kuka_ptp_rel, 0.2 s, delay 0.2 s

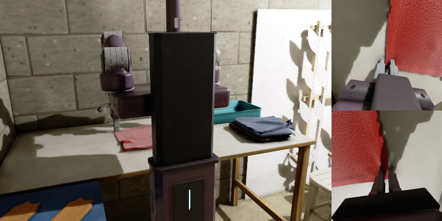R joints -8 82 0 68 0 29 98, 542 -125 816, 0 0 -100, 100 0 0, 15. L joints -7 66 35 45 0 34 -84, 530 131 815, 0 0 -100, -100 0 0, 15. Torso joints 824. Base. Camera -1001 366 1342, 91 -32 -27, -34 -94 -2

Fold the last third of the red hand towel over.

R: PTP_REL {A1 -0.05, A2 -0.16, A3 0.07, A4 0.18, A5 -0.17, A6 -0.06, A7 0.14}
R: GRIP(4.9)
L: PTP_REL {A1 -0.05, A2 -0.15, A3 0.14, A4 0.10, A5 -0.18, A6 -0.22, A7 0.14}
L: GRIP(7.1)
